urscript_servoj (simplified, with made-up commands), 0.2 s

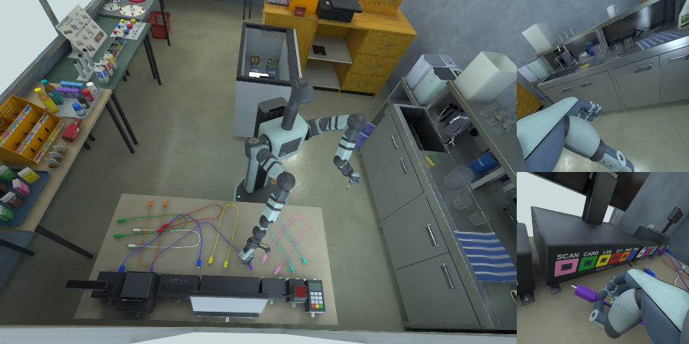R joints 108 -6 -39 91 -1 4 100, 558 -481 30, 44 0 -90, -2 -100 0, 0, tips 15 30 90, 16 45 92, 5 37 53, -8 35 48. L joints 142 11 20 128 60 5 97, 462 314 134, 42 0 -91, 0 -100 0, 81, tips 13 10 103, 18 -89 104, 3 -89 105, -11 -90 102. Torso joints 689. Base. Camera 755 -703 1336, -43 35 -83, 48 87 12
right: servoj([1.8847, -0.0977, -0.6815, 1.5914, -0.0218, 0.0660, 1.7484])
right: rq_move(255)
right: set_thumb([0.015, 0.030, 0.090])
right: set_index([0.016, 0.045, 0.092])
right: set_middle([0.005, 0.037, 0.053])
right: set_ring([-0.008, 0.035, 0.048])
left: servoj([2.4788, 0.1953, 0.3469, 2.2293, 1.0438, 0.0842, 1.6997])
left: rq_move(0)
left: set_thumb([0.013, 0.010, 0.103])
left: set_index([0.018, -0.089, 0.104])
left: set_middle([0.003, -0.089, 0.105])
left: set_ring([-0.011, -0.090, 0.102])
set_torso([0.689])
set_base([0.000, 0.000, 0.0000])

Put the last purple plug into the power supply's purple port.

right: servoj([1.9181, -0.0960, -0.6924, 1.6150, -0.0340, 0.0584, 1.7315])
right: set_thumb([0.015, 0.035, 0.088])
right: set_index([0.017, 0.040, 0.089])
left: servoj([2.4791, 0.1954, 0.3468, 2.2303, 1.0439, 0.0848, 1.7003])
set_base([0.000, 0.000, 0.0003])
